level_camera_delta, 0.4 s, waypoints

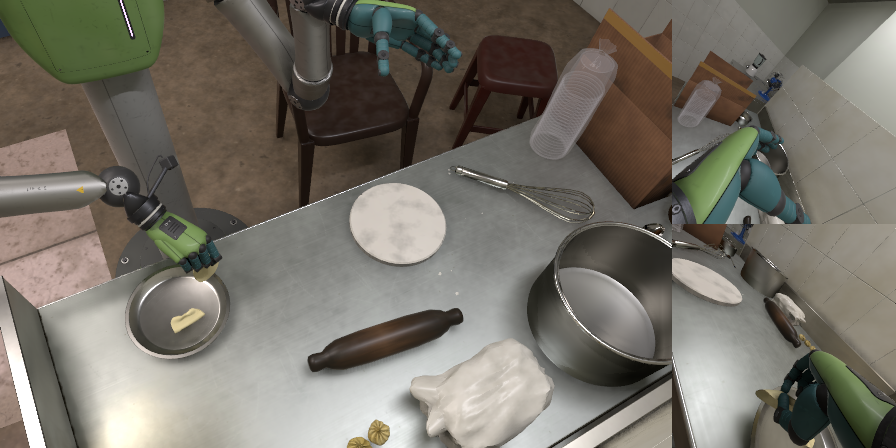R -213 904 494, 22 97 -13, 84 -25 -48, 0, tips 18 38 106, 19 52 107, 7 45 62, -10 43 56, -22 42 51. L 146 494 615, 35 16 -92, -93 -3 -36, 96, tips 15 12 123, 21 -106 124, 4 -106 125, -13 -107 122, -28 -104 102. Camera 978, 4 83 55, 100 -5 0

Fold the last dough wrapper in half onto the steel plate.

R422502468497500495500t501509495i501494497m500500501r500500500l501499501 L500500500
